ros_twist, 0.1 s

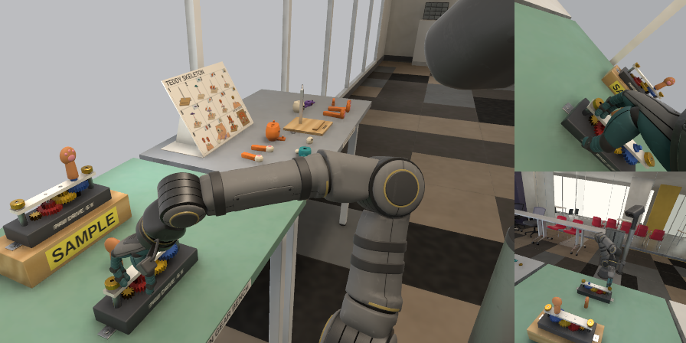R 430 73 94, 1 0 -100, 100 -1 1, 42, tips 12 11 104, 18 63 105, 5 68 106. Base. Camera 39 429 548, 37 -82 -44, -91 -41 0

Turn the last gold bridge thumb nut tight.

twist: {linear: {x: 0.004, y: 0.051, z: 0.003}, angular: {x: 0.00, y: 0.00, z: 0.00}}
gripper: {position: 0.041}
thumb: {thumb_x: 0.000, thumb_y: 0.000, thumb_z: 0.000}
index: {index_x: 0.006, index_y: 0.009, index_z: 0.003}
middle: {middle_x: 0.000, middle_y: 0.000, middle_z: 0.000}
cmd_vel: {linear: {x: 0.000, y: 0.000}, angular: {z: 0.00}}
